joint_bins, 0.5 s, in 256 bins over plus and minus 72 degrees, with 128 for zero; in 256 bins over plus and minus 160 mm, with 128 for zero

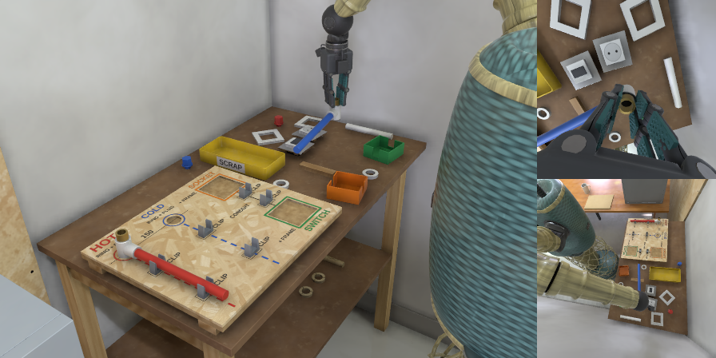R joints 149 27 -14 106 -25 -39 33, 660 -527 157, 0 -1 -100, -64 -77 1, 22. Torso joints 616. Base. Camera 11 809 739, 48 -72 -50, -84 -54 -3

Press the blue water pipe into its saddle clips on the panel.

125 119 145 134 124 130 121 3 128 128 128 128
